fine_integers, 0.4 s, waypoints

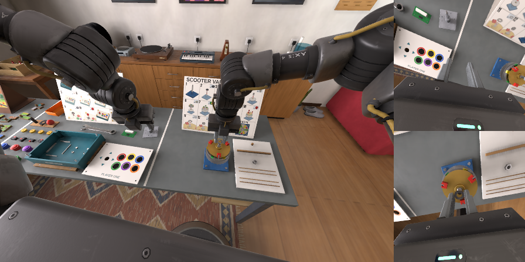R 474 -14 162, 0 0 -100, 8 -100 0, 23. L 425 271 233, 33 7 -94, 21 -98 0, 36. Base. Camera 127 15 592, 65 13 -75, 19 -98 0
47421,-1428,16157,-31388,-1271,66,2297,42499,27112,23342,-30379,-3145,-5362,3581,0,0,0

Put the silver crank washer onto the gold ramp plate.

47455,-1458,15935,-31376,-1277,66,25,42509,27122,23328,-30389,-3145,-5361,3581,-2,0,2
